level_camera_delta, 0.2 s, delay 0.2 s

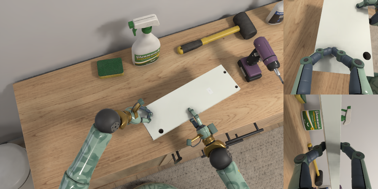R 154 842 244, -52 -9 85, 5 -100 -8, 8, tips 0 -10 95, 0 9 96. L 24 821 235, 65 68 34, 55 -11 -83, 0, tips 0 5 95, 0 -3 94. Camera 970, 0 94 34, 100 0 0

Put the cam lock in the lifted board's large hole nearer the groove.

R500499500500500500492t500529479i500463451 L501500500500500504500t500498501i500501501
